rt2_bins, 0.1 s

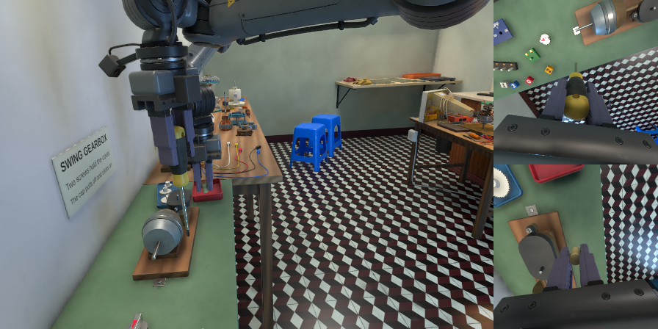R 234 20 105, 0 0 -100, -100 -6 0, 17. L 230 266 270, -1 0 -100, -46 -89 0, 30. Base. Camera 120 704 409, 1 -94 -35, -100 1 -4

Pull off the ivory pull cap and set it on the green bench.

0 123 125 112 128 128 128 255 128 128 128 128 128 128 254 128 128 128
